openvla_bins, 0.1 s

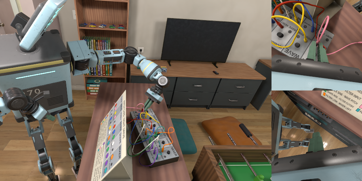R -414 137 824, 28 50 82, 77 39 -50, 0. L 61 115 1082, -57 82 7, -59 -47 65, 7. Base. Camera 781, 7 -83 -55

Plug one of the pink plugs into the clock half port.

128 128 128 128 128 128 1 129 129 128 128 128 128 0 128 128 128
